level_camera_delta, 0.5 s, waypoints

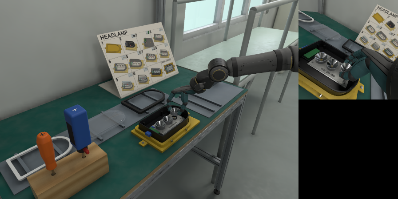R 99 454 688, -25 93 -27, -73 0 68, 29, tips 13 17 104, 20 58 105, 5 60 105. Base. Camera 507, 0 51 86, 100 -1 0

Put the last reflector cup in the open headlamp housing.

R501511500500500501485t501516497i499493498m500491497 B500500500
